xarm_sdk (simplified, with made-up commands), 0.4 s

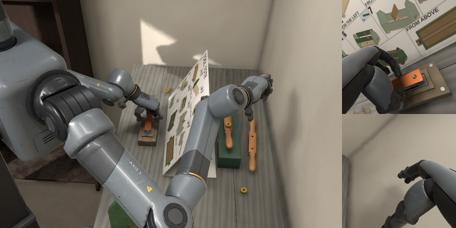R 591 -367 339, 51 -14 -85, 86 20 48, 96, tips 17 -13 122, 29 106 123, 6 107 125, -13 40 67. L 488 15 61, -3 2 -100, -78 63 4, 9, tips 17 -28 108, 25 -61 109, 6 -44 64, -14 -43 57. Base. Camera -188 -747 1063, 53 50 -69, 69 -72 0
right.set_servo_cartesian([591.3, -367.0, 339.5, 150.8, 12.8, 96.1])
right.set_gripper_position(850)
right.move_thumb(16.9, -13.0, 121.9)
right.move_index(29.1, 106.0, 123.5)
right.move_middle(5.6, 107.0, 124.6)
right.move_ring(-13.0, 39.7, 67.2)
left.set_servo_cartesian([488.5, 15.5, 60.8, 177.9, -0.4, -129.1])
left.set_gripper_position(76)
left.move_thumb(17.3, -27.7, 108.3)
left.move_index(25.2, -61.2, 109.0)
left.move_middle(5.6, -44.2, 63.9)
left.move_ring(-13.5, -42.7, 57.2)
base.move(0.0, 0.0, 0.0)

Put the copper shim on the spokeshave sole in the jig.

right.set_servo_cartesian([591.3, -367.1, 339.8, 150.8, 12.8, 96.1])
right.move_thumb(16.8, -12.7, 121.9)
right.move_ring(-12.9, 39.7, 67.1)
left.set_servo_cartesian([488.9, 15.6, 39.1, 177.9, -0.4, -129.0])
left.set_gripper_position(0)
left.move_thumb(18.3, -32.7, 106.2)
left.move_index(25.3, -56.8, 107.3)
left.move_middle(5.6, -44.2, 63.8)
left.move_ring(-13.4, -42.7, 57.1)
